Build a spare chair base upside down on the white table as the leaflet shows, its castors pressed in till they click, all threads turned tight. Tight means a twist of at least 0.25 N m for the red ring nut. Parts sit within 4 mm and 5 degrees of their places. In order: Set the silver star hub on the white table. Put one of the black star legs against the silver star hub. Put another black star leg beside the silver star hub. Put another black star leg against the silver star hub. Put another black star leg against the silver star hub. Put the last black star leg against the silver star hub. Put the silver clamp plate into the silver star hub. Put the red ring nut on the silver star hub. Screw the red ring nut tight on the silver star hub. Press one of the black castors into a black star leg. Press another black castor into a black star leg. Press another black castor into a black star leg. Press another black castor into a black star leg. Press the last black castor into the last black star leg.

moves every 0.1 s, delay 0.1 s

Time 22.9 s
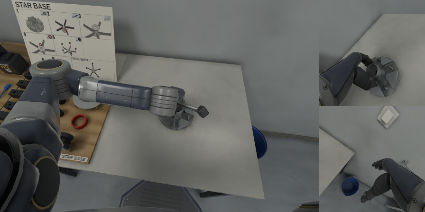C558 R624567325500600500515500599096t515488623i521606624m504606625r487607622l472604602e631567243 L518634331500600500467500406043t515483624i523423626m505427625r490458556l478458551e431583322 E509558

Lt500512500i500489500m501487500r500501504l501502503
Lt500509500i500493500r500503504l501502506
L499499500r500501505l500501505
Ll500501503
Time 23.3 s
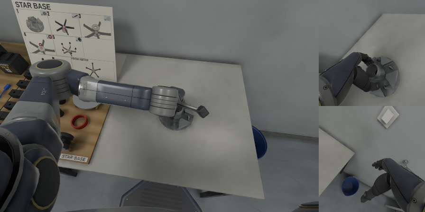C558 R624567325500600500515500599096t515488623i521606624m504606625r487607622l472604602e631567243 L518634331500600500466500406066t515494624i524412626m506414625r490460560l479461555e431583322 E509558

Lr500500504l500500502
Lr500500502l500500502
Lt500499500r500500502
hold
L499499499t500497500i500501500m500502501r500500501
L499492499t500489500i500510500m500511501
